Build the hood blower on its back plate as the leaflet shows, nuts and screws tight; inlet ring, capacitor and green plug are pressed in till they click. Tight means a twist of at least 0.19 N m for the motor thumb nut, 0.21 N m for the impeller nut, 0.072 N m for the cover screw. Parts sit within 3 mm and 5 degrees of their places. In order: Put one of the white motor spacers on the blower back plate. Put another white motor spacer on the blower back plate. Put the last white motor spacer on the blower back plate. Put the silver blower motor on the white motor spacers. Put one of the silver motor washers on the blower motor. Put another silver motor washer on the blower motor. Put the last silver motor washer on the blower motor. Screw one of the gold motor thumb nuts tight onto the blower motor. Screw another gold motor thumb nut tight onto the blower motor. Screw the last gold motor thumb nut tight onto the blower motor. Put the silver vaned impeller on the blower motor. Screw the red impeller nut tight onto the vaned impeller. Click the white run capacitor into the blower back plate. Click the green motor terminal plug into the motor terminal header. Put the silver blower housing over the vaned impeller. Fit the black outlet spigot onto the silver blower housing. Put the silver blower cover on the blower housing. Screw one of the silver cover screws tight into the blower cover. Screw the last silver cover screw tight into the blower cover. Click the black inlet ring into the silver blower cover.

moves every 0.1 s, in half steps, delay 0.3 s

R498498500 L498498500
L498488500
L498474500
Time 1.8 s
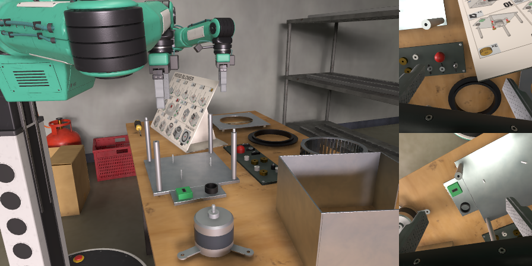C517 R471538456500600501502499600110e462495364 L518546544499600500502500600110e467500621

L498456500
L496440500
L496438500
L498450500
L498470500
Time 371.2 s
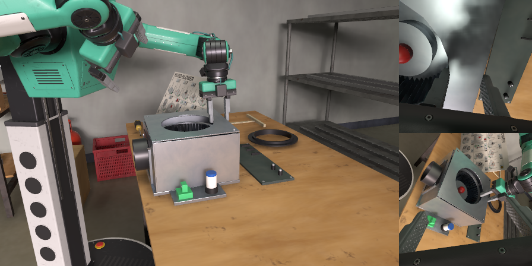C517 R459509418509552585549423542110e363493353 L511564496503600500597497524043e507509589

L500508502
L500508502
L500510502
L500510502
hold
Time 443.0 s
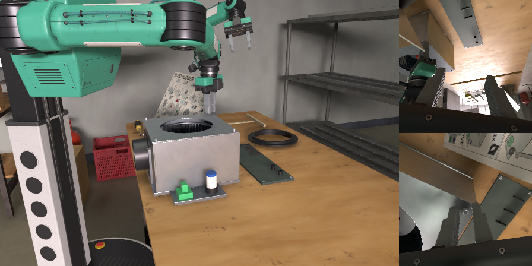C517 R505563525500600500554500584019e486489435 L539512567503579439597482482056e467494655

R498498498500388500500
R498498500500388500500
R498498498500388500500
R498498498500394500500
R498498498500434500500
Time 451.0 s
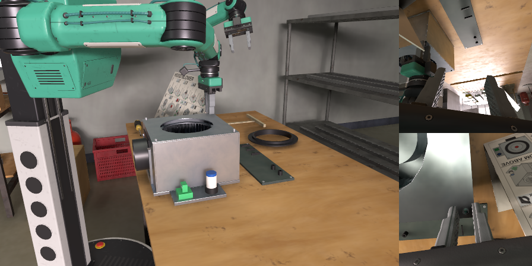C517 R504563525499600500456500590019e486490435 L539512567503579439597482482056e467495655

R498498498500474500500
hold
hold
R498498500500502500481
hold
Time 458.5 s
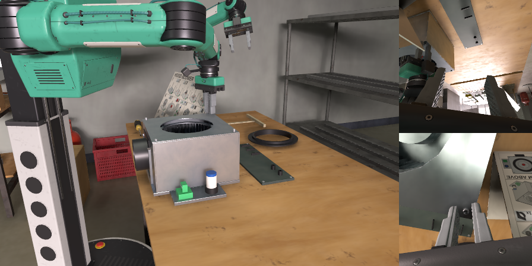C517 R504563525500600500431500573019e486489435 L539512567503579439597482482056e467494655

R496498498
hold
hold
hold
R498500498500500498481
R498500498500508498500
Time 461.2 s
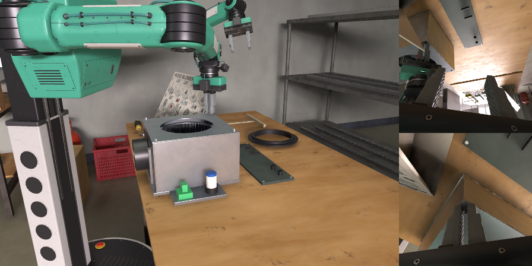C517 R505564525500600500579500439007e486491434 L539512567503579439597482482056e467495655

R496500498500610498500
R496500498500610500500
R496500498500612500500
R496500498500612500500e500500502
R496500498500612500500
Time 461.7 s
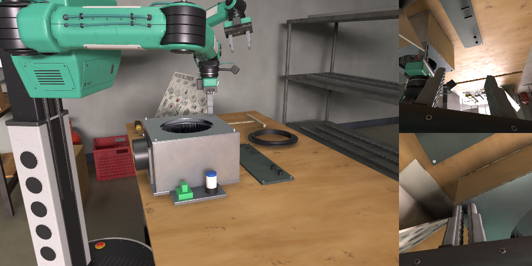C517 R505564525500600500489500401007e486491434 L539512567503579439597482482056e467495655

R496500498500612500500
R496500498500604500500
R496500498500566500500
R496500498500526500500
hold
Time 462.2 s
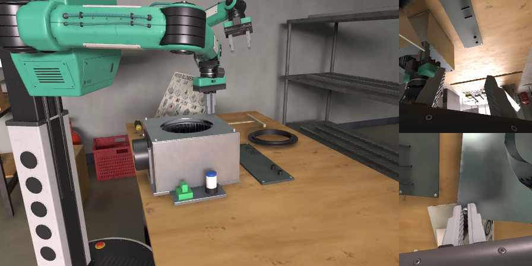C517 R505564525500600500409500457007e486492434 L539512567503579439597483482056e467494655

hold
R496500498500498500512
hold
hold
hold
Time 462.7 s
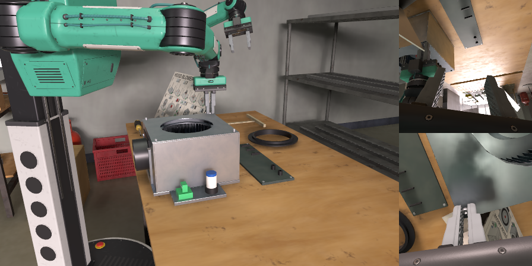C517 R505564525500600500401500486007e486492434 L539512567503579439597482482056e467494655

R498498500500492500500
R498498500500456500500
R498498500500418500500
R498498498500398500500
R496498498500394500500
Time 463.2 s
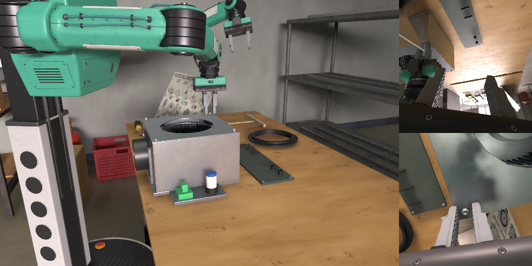C517 R504564525500600500402500480019e486493434 L539512567503579439597482482056e467494655

R496498498500394500500
R498498500500394500500
R498498500500394500500
R498498498500394502500
R498498498500394502500
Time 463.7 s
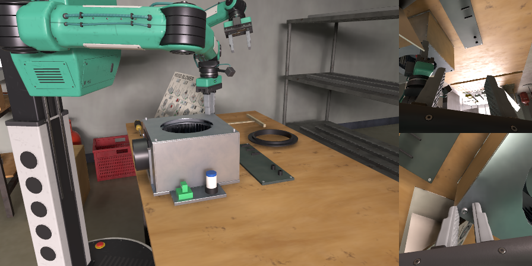C517 R504564525500600500457500410019e486492434 L539512567503579439597482482056e467494655

R498498498500394500500
R496498498502394500500
R496498498500394500500
R498498500500394500500
R498498500500394502500
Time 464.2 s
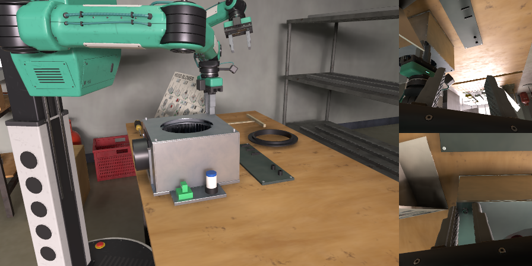C517 R504564525500600500550500414019e486491435 L539512567503579439597482482056e467494655

R498498498500392502500
R498498498500394500500
R498498498502394500500
R498498498500394502500
R496498498500392502500e502492506
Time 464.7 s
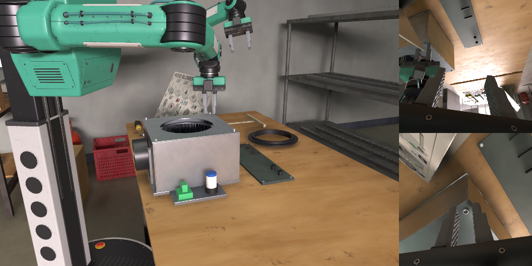C517 R504564525500600500600500493019e486490435 L539512567503579439597482482056e467494655

R496498500500394500500
R498498500500394500500
R498498498500394502500
R498498498500394502500
R498498498500392500500
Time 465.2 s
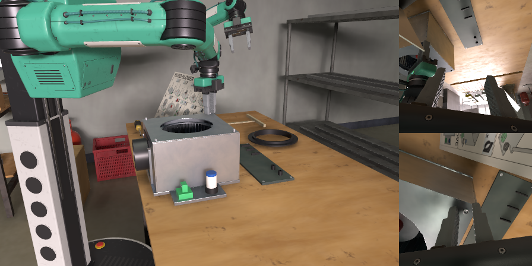C517 R504564525500600500562500578019e486489435 L539512567503579439597482482056e467495655

R498498498500392500500
R496498498500394502500
R496498500500394502500
R498498500500402500500
R498498498500438500500
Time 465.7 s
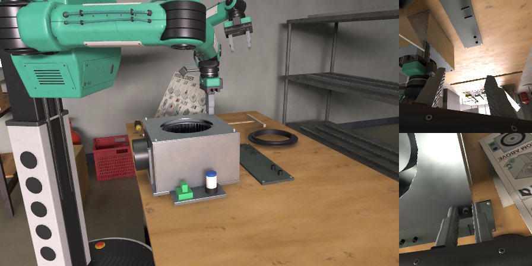C517 R505564525500600500470500595019e486489435 L539512567503579439597482482056e467495655

R498498498500476500500
hold
hold
R496498498500500500481
hold
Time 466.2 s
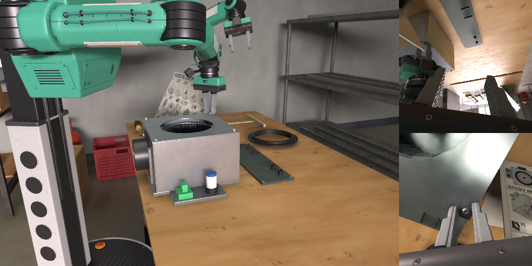C517 R505564525500600500423500564019e486489435 L539512567503579439597482482056e467495655

hold
hold
R498498498500508500500
R498498498500544500500
R498498498500584498500
R498498498500606498500
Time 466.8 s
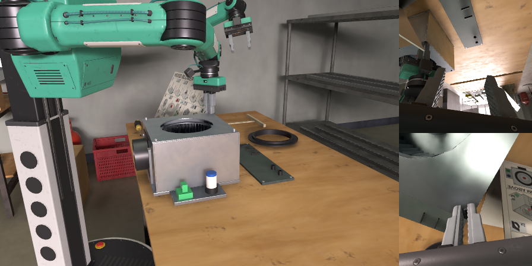C517 R504564525500600500423500564008e486489435 L539512567503579439597482482056e467495655

R498498498500610498500
R498498498500610498500
R498498498500608498500
R498498498500608498500
R498498498500608498500
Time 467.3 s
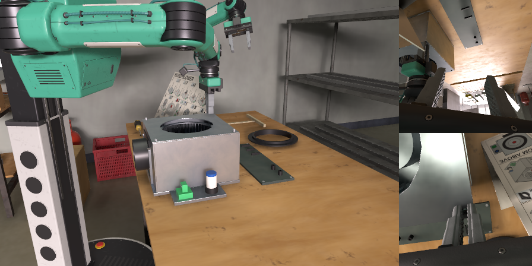C517 R504564525500600500483500599007e486490435 L539512567503579439597482482056e467495655

R498498498500610498500
R498498498500610498500
R498498498500610500500
R496500498500610500500e500498500
R496500498500610498500
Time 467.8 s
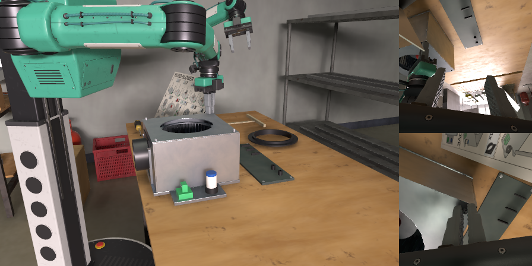C517 R504564525500600500573500568007e486490435 L539512567503579439597482482056e467495655

R496500498500608498500
R496500498500608498500
R496500498500610498500
R498500498500610500500
R498500500500610500500
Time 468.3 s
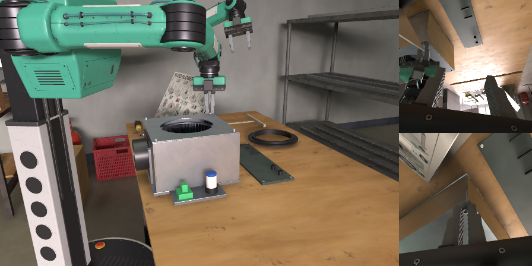C517 R505564525500600500597500475007e486490435 L539512567503579439597482482056e468495655

R498500500500608498500
R498500498500610498500
R498500498500610498500
R498500498500610500500
R498500498500610500500
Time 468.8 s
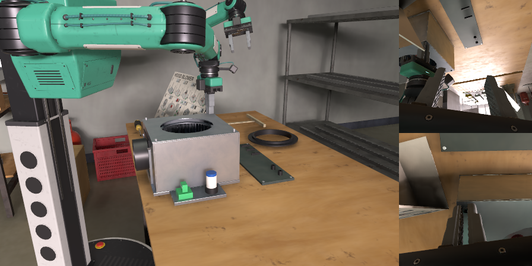C517 R504564525500600500532500405008e486491435 L539512567503579439597482482056e468495655

R498500498498602500500
R498500498498566500500
hold
hold
hold
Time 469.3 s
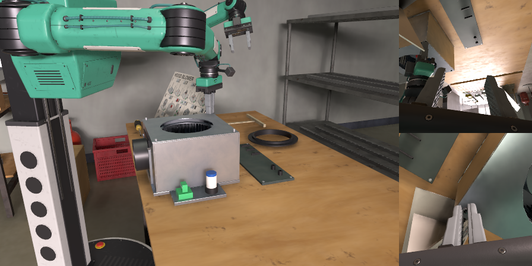C517 R504564525500600500439500420008e486493434 L539512567503579439597482482056e468495655

R498500498500542498500
R498500498500578498500
R496500498500562500500
hold
R496500498500504500500
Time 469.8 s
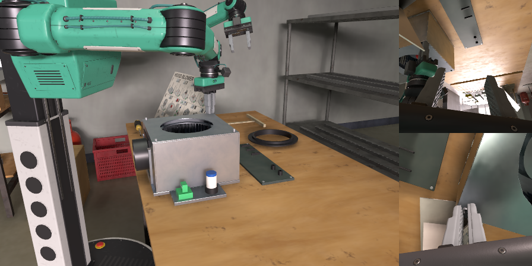C517 R505564525500600500424500435008e486493434 L539512567503579439597482482056e468495655

hold
R496500498500500500512
hold
R498498498
hold
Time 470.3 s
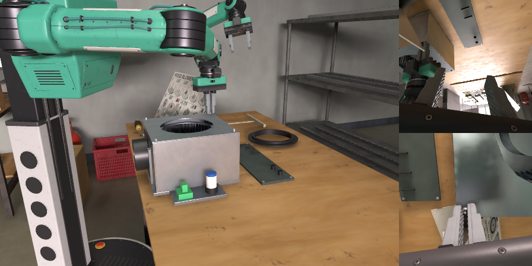C517 R505564525500600500409500459007e486493434 L539512567503579439597482482056e468495655

hold
hold
R496482498 L498484498502500500488e504486496
R496466494 L500478500504504498500
R496456468504506498500 L508514505510512495500
R494458439510510499500 L515566511517520493500
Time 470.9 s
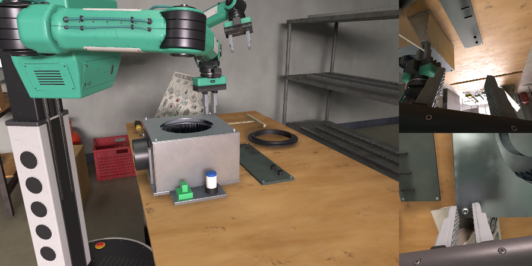C517 R504564525500600500409500459019e486493434 L539512567503579439597483482056e468495655

R498458414514514499500 L523594514521526493500
R497462400514516499500 L525604514523528492500
R495464395516516499500 L527606516525528490500e528520476
R495464395516516499500 L525606518525528490500
R495464395516516501500 L527604520525528490500
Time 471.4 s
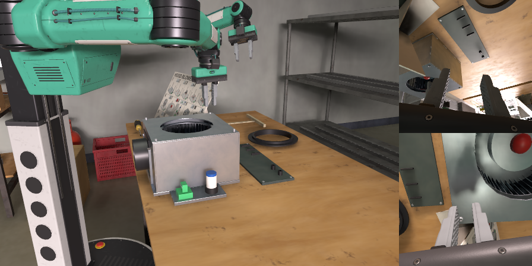C517 R504553511501600507406503466019e482488420 L543524569497586449592482464044e471496652

R497462396516516501500 L527608520525530490500
R495464397516516499500 L527606520525528490500
R495466395514518499500e418494410 L527606518525528490500e528526466
R495464395514518499500 L529606518525528490500e529524464
R497462396516516499500 L529604518525528490500
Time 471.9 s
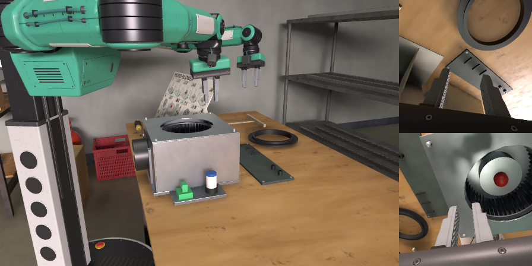C517 R504544484504598522402508481019e466487389 L551553575494595470577485437044e478502646

R497464396516516499500 L529598518523528490500
R497464396516516499500 L527590516521526489500
R497464396516516499500 L521572514517520491500
R497464396516516499500 L515550509513514493500
R495462395514516499500 L506526504
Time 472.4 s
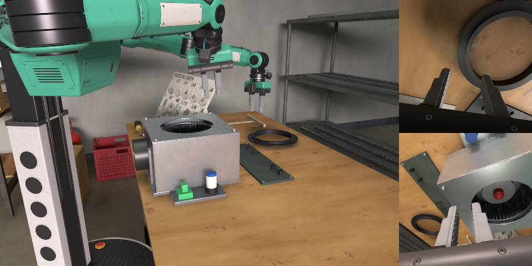C517 R504534456509593534401511498019e442487367 L558581580497600492556496418044e484509637

R497462398514516499500 L500508502502502498500
R497464402514516501500e432494475
R498468410514516501500
R499474426512512499500 L500498500
R498480446508508499500
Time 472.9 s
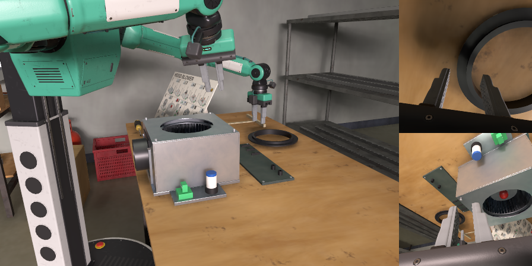C517 R504525428516588545402511515019e418488355 L561591582500600500549500413044e486514633

R498488472
R499494492502502500500
hold
hold
hold
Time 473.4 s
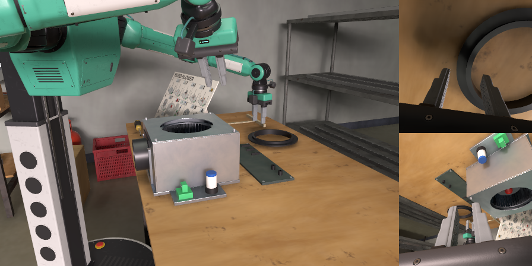C517 R504520413520584551403509523019e407487352 L561591581500600500549500413044e486514633

hold
L498498502
R498500504
hold
L498498502
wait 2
L498512502
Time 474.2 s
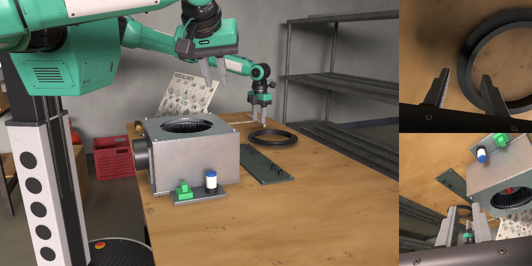C517 R504520414520584551403509524019e407487352 L561591582500600500549500413044e486514633

L500530504
L498546504
L498550502
L498544500
L498530502
L498516502
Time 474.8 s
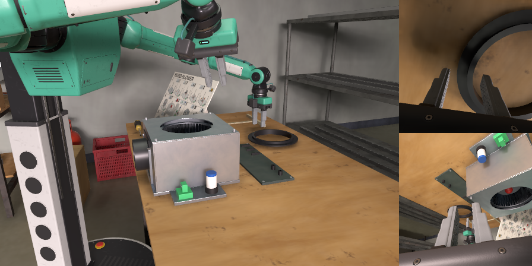C517 R504520414520584551403509524019e407487352 L561596582500600500549500413044e486516632

hold
L498498500
hold
L498498500500500500460
L498498502500500500460
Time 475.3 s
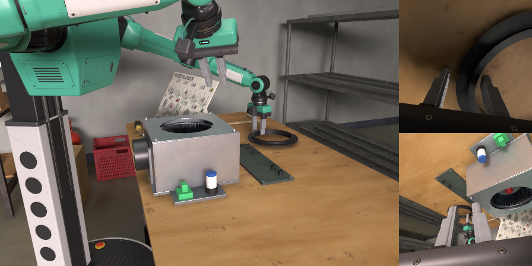C517 R504520414520584551403509524019e407487352 L561604582500600500549500413044e486519630

L498498500498500500460
L498498500498500500474
hold
hold
R498498502500500500481 L498482502e506488500
L498464500
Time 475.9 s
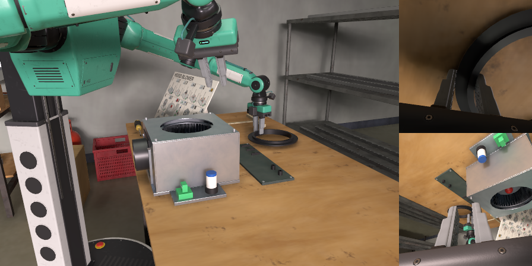C517 R504520414520584551403509524019e407487352 L561604582500600499549500413026e486519630

L497442490500504498500
L494428475500508500500
L490424449500512500500
L485430427500518500500
L478436414500520500500
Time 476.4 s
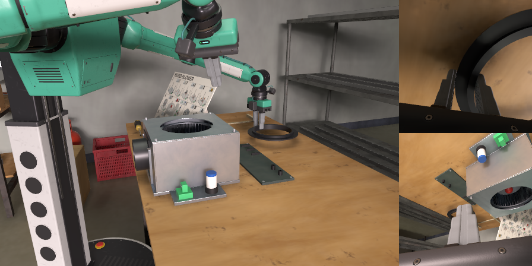C517 R505520414520584551403509524000e407487352 L561595581500600500547500412026e487516631

L472434416498520500500
L462436419498520500500e522478477
L455436425500520500500
L449438428500520500500
R498498500 L443440428498520500500
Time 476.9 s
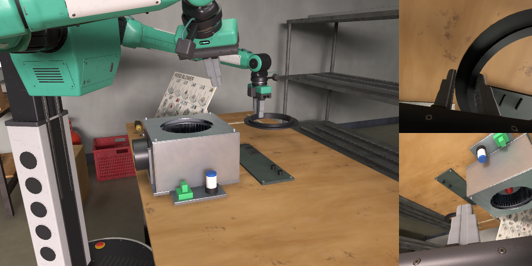C517 R505520414520584551403509524000e407487352 L556578561500600500532500405026e491511628

L437442433498520500500
L430444437500518502500
L426446441500516502500
R496498506498500500500 L424446443498518500500
R491504517494496500500 L420450446498518500500e516480477
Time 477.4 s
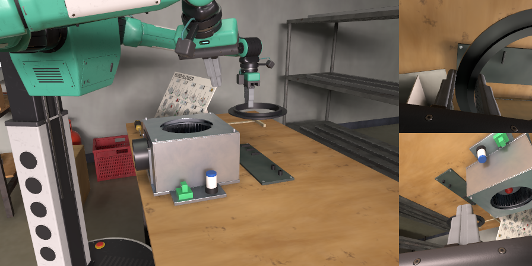C517 R505520414520584551403509524000e407487352 L542562542501600500514500401026e495506623

R483512537490488499500 L417450450500516502500
R474522556484482501500 L415452454500514502500
R469530572478476500500 L413454456500514500500
R464534584474474500500 L409456457498514500500
R462534588474472502500 L408458461498514502500
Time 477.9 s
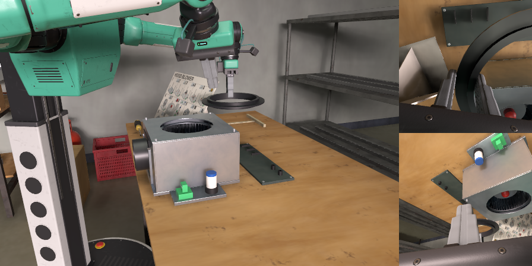C517 R502522418517586548402510518000e408487352 L521549527500600500499500400026e499501618

R462534588474472502500 L406462461500514502500
R462534588474472502500 L408474461500514500500
R462536586474472502500e588490538 L424516467500512500500
R464534586474470500500e591488545 L445560478500508502500
R464534588474470500500e598490557 L471582490498504502500
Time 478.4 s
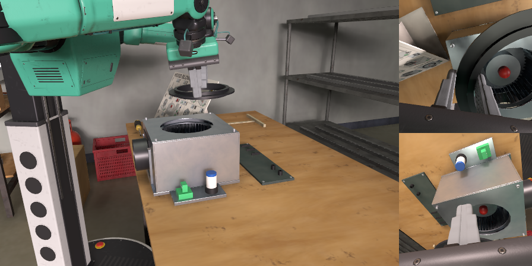C517 R493531440507595530401510491000e422487356 L498538516501600500486500401026e504498608

R464534586476472502500 L490580499
R466532580476474502500 L498562504
R469536570480478501500 L498544502
R481536543488486501500 L498522500
R491534515
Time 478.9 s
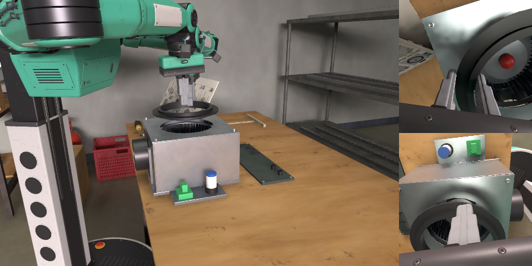C517 R484541462501600508407503464000e446485369 L488555512500600500481500402026e504507602

R496522502
R496508500500500500500
hold
hold
L500504500
